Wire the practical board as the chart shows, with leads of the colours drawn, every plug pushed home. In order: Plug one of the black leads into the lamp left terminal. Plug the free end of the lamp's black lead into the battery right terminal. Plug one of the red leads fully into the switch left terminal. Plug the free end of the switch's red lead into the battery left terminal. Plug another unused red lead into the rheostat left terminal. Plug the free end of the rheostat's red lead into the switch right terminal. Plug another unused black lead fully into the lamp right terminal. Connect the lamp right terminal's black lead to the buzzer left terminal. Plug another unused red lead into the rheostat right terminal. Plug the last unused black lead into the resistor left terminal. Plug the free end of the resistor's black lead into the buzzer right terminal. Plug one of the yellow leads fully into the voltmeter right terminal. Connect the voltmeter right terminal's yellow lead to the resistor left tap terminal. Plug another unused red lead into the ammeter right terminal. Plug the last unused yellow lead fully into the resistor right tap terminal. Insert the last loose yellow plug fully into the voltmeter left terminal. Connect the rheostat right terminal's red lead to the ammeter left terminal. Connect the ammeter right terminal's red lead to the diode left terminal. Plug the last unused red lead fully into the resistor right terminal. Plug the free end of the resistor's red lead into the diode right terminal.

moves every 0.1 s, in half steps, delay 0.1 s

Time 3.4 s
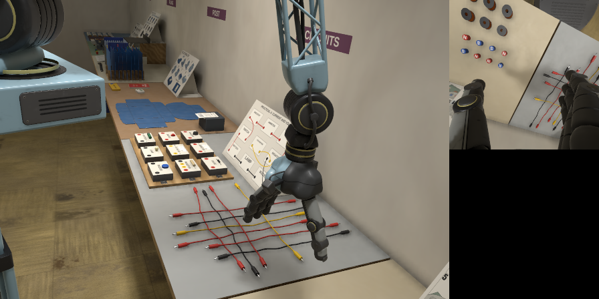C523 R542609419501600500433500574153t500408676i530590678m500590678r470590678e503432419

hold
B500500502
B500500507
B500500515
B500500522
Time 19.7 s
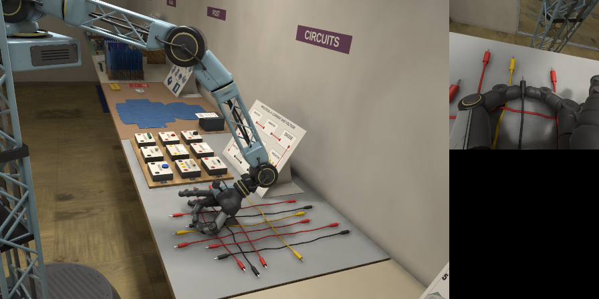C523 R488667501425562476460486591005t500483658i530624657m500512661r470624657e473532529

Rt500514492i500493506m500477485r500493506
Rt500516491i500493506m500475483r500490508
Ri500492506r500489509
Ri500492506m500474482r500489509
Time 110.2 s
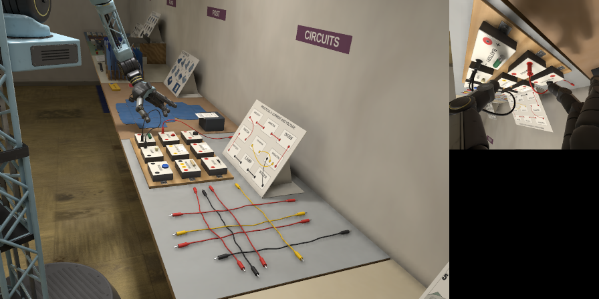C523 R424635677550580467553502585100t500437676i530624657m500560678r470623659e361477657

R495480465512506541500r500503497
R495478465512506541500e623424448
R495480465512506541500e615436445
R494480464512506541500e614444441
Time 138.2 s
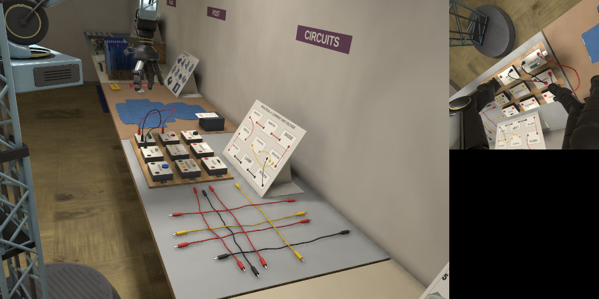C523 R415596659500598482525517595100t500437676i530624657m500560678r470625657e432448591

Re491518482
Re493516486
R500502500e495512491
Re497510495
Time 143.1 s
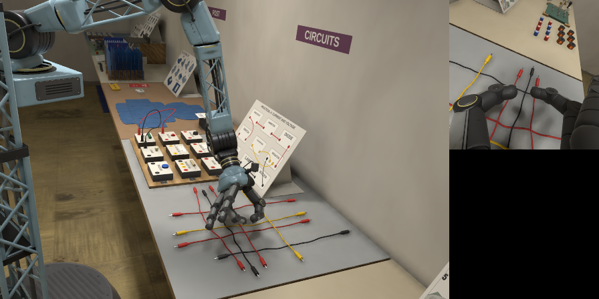C523 R531649475533562429419481445023t500476658i530625657m500521660r470624657e469497524

R518554476500510490500
R508546491
R500532500
R500516503
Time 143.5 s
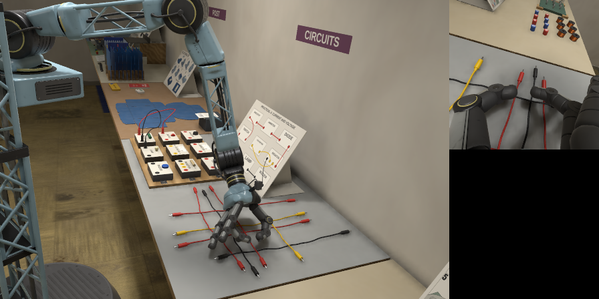C523 R533658472532561427415484449023t500476658i530625657m500521660r470624657e472508522

R499506502
hold
hold
R504502495
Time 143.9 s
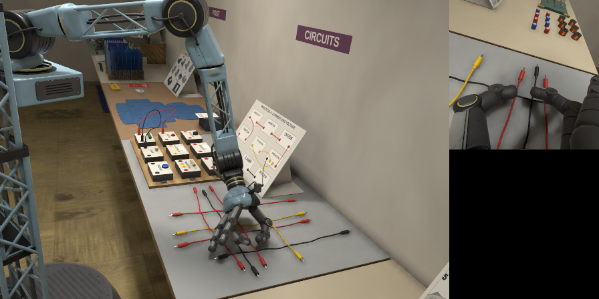C523 R533659472533561428416484449023t500476658i530625657m500521660r470624657e472509522

R509506489500502500500
R516512477
R521516468500502500500
R521520465500504500500
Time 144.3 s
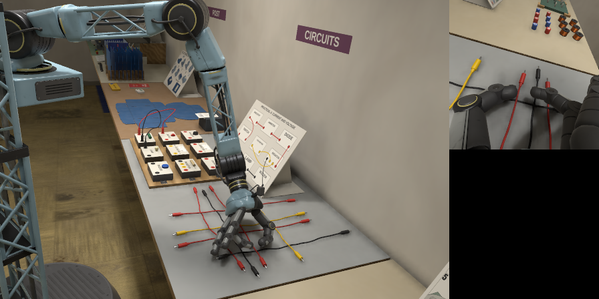C523 R536662467532561427415484450023t500476658i530625657m500521660r470624657e472512520

R521520468
R516522477
R509522486
R502516494
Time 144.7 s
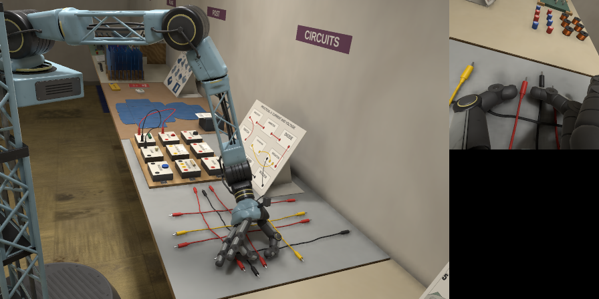C523 R540666462530561427414484451023t500476658i530625657m500521660r470624657e473519517

R501512498
R498512499
hold
hold
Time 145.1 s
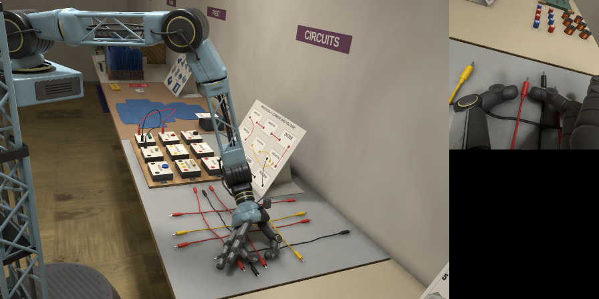C523 R540666462532561427414486451021t500477657i530625657m500521660r470624657e473519517

R494510498t500498502
R491510495t500497502
R491510495497502503500
Rt500498502
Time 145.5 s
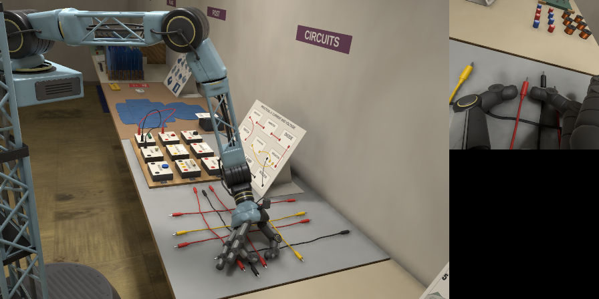C523 R540666462532561427414486451023t500476657i530625657m500521660r470624657e473519517

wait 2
Rt500503501m500497500
Rt500505501m500495500
hold
Rt500504501m500495500
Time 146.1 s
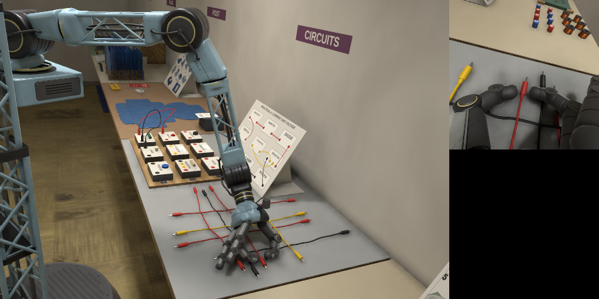C523 R540666462531561427414486451018t500478657i530625657m500518660r470624657e473519517

Rt500504500m500495500
Rm500495500
Rt500504500m500495500
Rt500504500m500495500
